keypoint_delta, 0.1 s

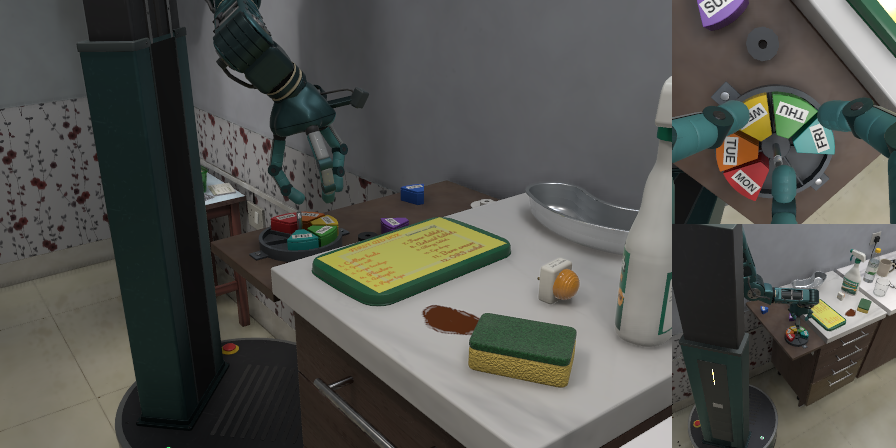R -36 337 981, 21 97 -14, -65 3 -76, 53, tips 0 -35 152, 30 17 153, -30 17 152. Base. Camera 391, -1 37 93, 100 4 0

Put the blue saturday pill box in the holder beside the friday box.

R526508566513493466545471457t500500500i500500500m500500500 B500500500
